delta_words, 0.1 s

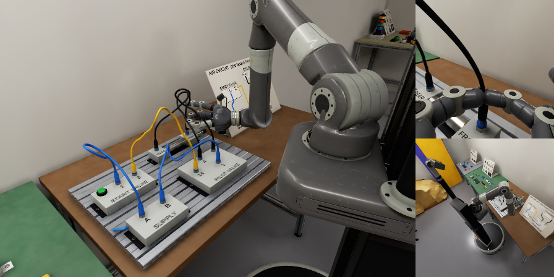R -85 470 966, -99 7 8, 8 0 100, 0, tips 0 -13 159, 30 95 177, 0 8 162, -30 95 176. Base. Camera 590, 0 50 87, 100 1 0

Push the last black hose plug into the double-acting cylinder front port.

R down 2 away 1 tipaway 0t500515489i500501500m500476482r500501500 B500500500
